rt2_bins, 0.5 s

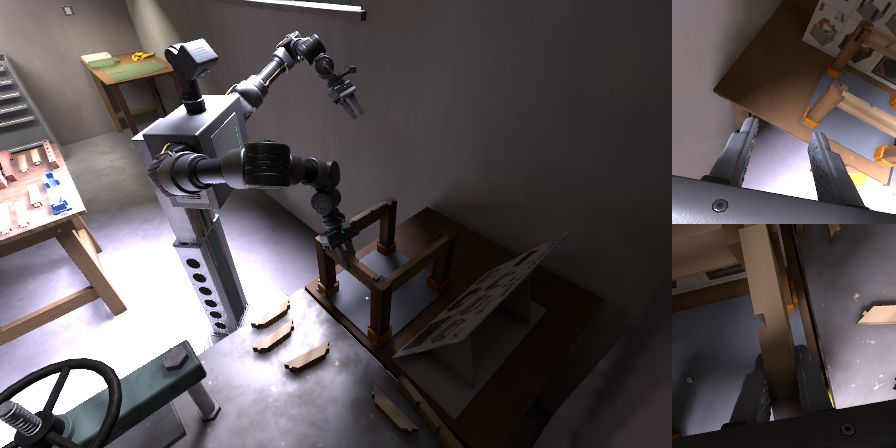R 578 -296 1060, 35 -32 -88, -68 -74 0, 20. L 559 257 1317, 62 -29 -73, -42 -91 0, 45. Base. Camera 656 -1020 1801, -12 77 -63, 99 13 -4

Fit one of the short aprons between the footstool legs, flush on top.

0 131 128 137 127 126 128 255 128 128 128 128 128 128 150 128 128 128
